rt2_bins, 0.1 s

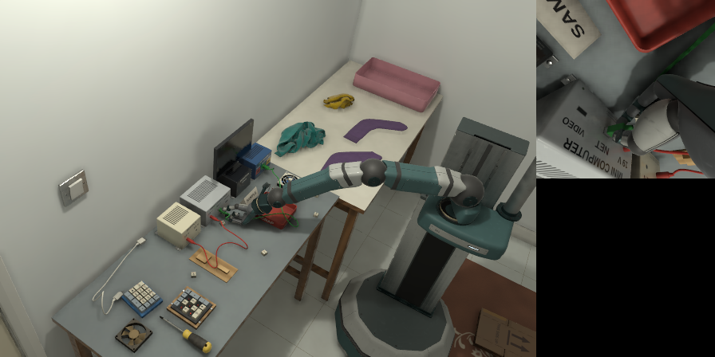R 422 -761 40, 31 -95 -10, 16 15 -98, 0, tips 13 36 123, 16 56 125, 7 45 63. Base. Camera 1482 -91 1388, -67 -32 -68, -51 85 10

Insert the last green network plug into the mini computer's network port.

0 128 127 128 130 126 126 255 128 128 128 128 128 128 128 128 128 128 128 128
